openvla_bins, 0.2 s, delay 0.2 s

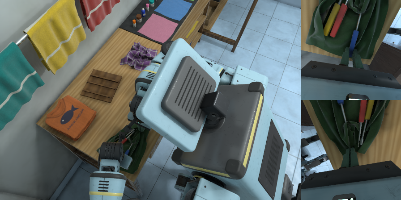R -41 134 1049, -2 53 85, -89 -40 23, 2. L -126 271 980, 5 42 91, 89 39 -23, 12. Base. Camera 1811, -2 -48 -88

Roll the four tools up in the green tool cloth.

130 124 130 125 128 129 3 128 128 128 128 128 128 5 128 128 128
